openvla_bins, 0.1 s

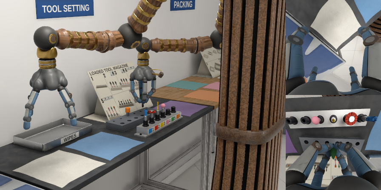R 0 24 2035, -1 97 24, -98 4 -17, 9, tips 0 -14 179, 13 0 179, 0 15 179, -16 0 179. L -331 78 1419, 1 97 24, 55 -20 81, 195, tips 0 110 179, 110 0 179, 0 -110 179, -110 0 179. Base. Camera 648, 0 -97 -24

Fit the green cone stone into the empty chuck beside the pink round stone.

135 127 132 128 128 128 0 128 128 128 128 128 128 128 128 128 128 128 128 128 128 128 128 128 128 255 128 128 128 128 128 128 128 128 128 128 128 128 128 128 128
